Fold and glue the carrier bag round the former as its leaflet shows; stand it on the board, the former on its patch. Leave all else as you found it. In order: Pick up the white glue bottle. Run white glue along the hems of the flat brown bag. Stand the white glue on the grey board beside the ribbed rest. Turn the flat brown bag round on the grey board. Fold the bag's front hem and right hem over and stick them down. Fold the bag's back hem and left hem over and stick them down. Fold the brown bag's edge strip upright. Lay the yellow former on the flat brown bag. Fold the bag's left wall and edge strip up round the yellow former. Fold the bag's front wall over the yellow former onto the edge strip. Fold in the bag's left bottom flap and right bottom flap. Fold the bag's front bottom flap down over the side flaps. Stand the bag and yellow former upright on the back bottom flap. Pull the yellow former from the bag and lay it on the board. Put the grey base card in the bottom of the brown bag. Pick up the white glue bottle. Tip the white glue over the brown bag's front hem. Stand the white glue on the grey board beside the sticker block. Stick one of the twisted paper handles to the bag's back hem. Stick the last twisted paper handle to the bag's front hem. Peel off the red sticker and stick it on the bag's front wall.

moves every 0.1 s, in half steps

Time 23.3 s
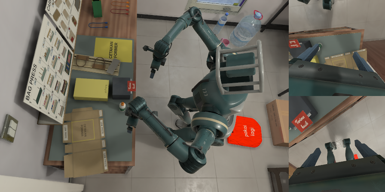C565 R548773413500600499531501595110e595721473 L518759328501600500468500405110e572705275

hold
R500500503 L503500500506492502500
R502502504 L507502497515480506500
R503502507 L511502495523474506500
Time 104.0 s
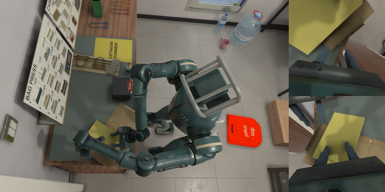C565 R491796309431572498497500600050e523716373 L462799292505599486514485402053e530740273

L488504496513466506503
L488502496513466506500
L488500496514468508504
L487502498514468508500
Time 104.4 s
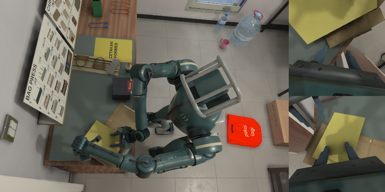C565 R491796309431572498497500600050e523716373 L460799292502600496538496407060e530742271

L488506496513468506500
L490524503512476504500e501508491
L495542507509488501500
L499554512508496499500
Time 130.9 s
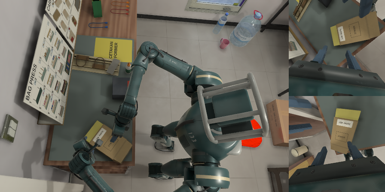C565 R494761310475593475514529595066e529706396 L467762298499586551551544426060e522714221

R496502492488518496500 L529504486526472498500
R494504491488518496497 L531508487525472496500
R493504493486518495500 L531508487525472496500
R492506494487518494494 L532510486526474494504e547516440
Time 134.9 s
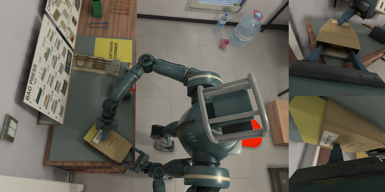C565 R480796310486575435598521504000e533743404 L510808295418527551553500585085e558763198

L504470498
L502450497
L502450497500502500507
L506478492500506500500
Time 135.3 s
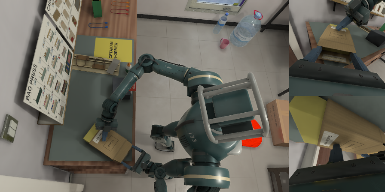C565 R480796310486575435598521504000e533743404 L511798294419527552554500584092e559760195

L512510486500510500509e510480482
Re497496498 L515532481500510500500e513484485
L514532483500510500505
L509524487500510500500
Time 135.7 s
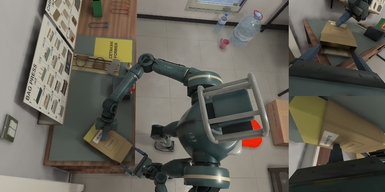C565 R480796310487575435598521504000e533742404 L514804291423527557560500580105e561757192

L500514493500508500505
L493508495500506500500
L491506499
L487506505500502500500
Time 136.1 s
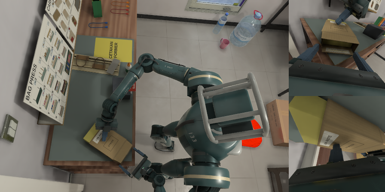C565 R480796310487575435598521504000e533742404 L513806290425527560563500578110e562755191

L482504512
L489502516
L502502518
L510502517
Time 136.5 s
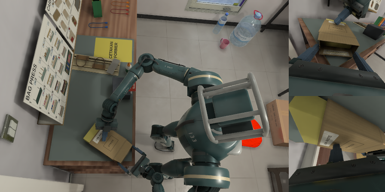C565 R480796310487575435598521504000e533742404 L512806293425527561563500578110e560757193

L510500517
L500500517500488500500
L490500515501476498491
L485500507501480498500
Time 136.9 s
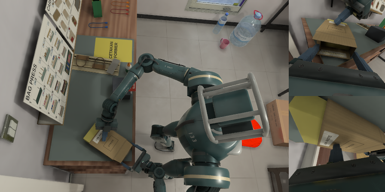C565 R480796310487575435598521504000e533742404 L512806297419527553554499584103e558763197

L483502500500492500484
L483502496
L485500497
L490500498
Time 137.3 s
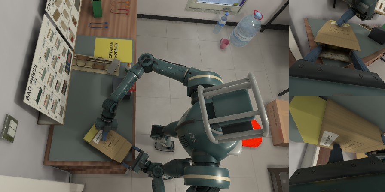C565 R480796310486575435598521504000e533742404 L509806296419527551553500585092e558763198

hold
hold
hold
L493500503500500500490
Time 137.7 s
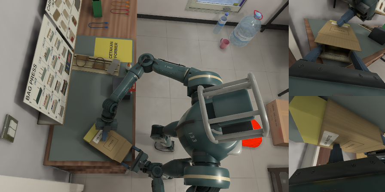C565 R480796310486575435598521504000e533742404 L509806296419527551553500585091e557763198

L488500506500500500490
L484500509500500500490
L486500510500500500480
L486500510
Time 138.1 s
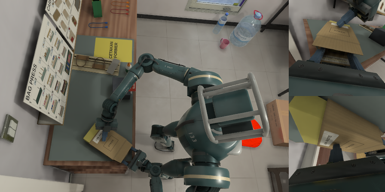C565 R480796310486575435598521504000e533742404 L506806298418527551553500585067e556764199

L484502509
L483502510e483500510
L479500512
L475500514
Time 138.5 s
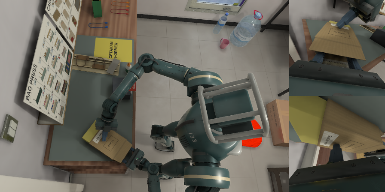C565 R480796310486575435598521504000e533742404 L503806299418527551553500585062e553764201

R501510498 L474500516500500500513
R501510498 L481500513
L489500509500502500520
L494500505
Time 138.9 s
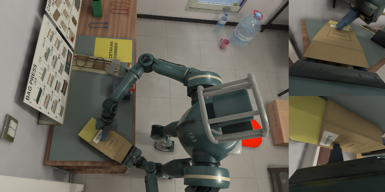C565 R480796310486575435598521503000e533742404 L500806302418527551553500585087e551765203

L496500502
L496500502500500500500
L500500500
L518500488
L537498475500500500496
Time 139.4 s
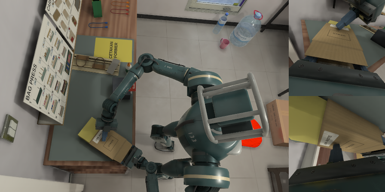C565 R480796310486575435598521504000e533742404 L502806300418527551553500585088e552765203

L550496467
L553494466500500500487
L553490466
L550488467e528476471
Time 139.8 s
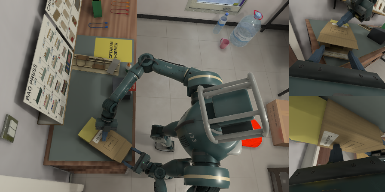C565 R480796310486575435598521504000e533742404 L513804293418527551553500585075e559762196

L531492480
L510498492
hold
hold
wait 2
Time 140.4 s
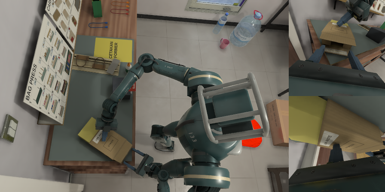C565 R480796309486575435598521503000e533742404 L516803291418527551553500585075e561760194

L497482500501500498492
L496464502501500498485
L495454504500500500500
L492458504500500500486
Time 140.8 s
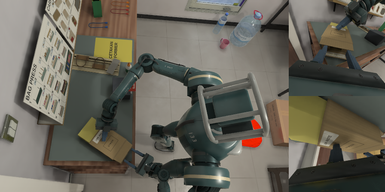C565 R480796309486575435598521503000e533742404 L515797292418527551553499585060e561758193

L479476512
L466496520
L473516518
L484530509
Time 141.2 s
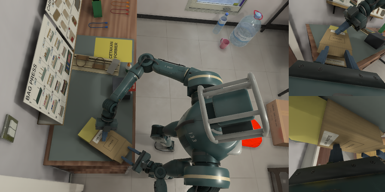C565 R480796309486575435598521503000e533742404 L510795295419527551553499585050e558758195

L489536505
L487534508
L483532510e486514517
L482532512
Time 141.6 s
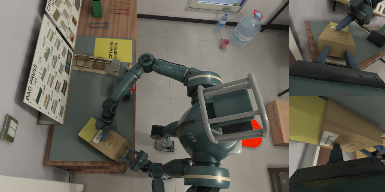C565 R480796309486575435598521503000e533742404 L508802296418527551553499585050e556762198

L483532510
L483530510
L484520509
L486508510
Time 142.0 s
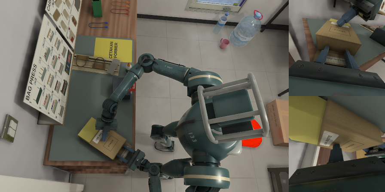C565 R480796309486575435598521503000e533742404 L504808298418527551553499585050e555765201

L486500510
L483498510
L480496511500500503500
L480490511501500506500
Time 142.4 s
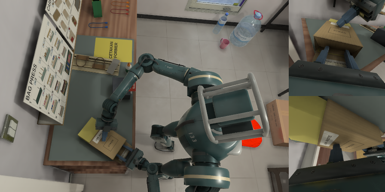C565 R480796309486575435598521503000e533742404 L502808300419527551553499585050e553765202

L476484513504500508500
L471478517506500509500
L471470517506500509500
L470464518506500509500
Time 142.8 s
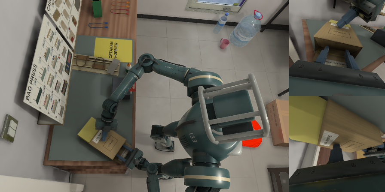C565 R479796310486575436598521503000e533742404 L501807300418525551553500585050e553766202

L479468517
L489484509502500504500
hold
hold
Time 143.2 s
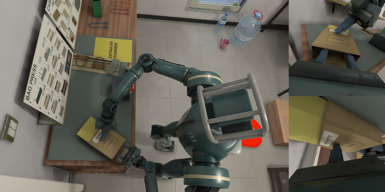C565 R479796310486575435598521503000e533742404 L498803302417522552553500585050e552765203

hold
L513498492
L527498482e513492485
L535498478e517488480
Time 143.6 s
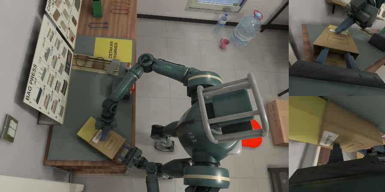C565 R479796310486575435598521503000e533742404 L501802301417521552553500585050e553765202

R507506497 L535498478
R507490497 L536492476
R507472497 L536486476
R502472497 L526490484
